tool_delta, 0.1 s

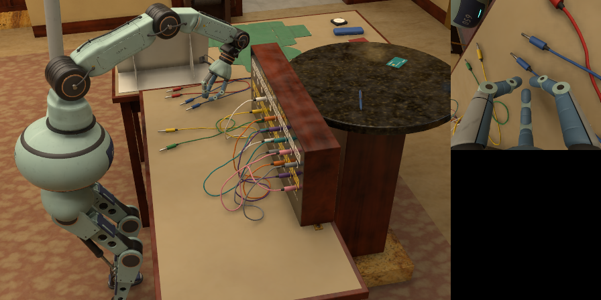R -114 1043 1825, -50 78 -38, 62 63 48, 16, tips 0 -16 147, 14 8 147, -14 8 147. Base. Camera 1085, -2 58 81, 100 4 0

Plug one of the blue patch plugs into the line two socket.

R512490520500499501499t500500500i500500500m500500500
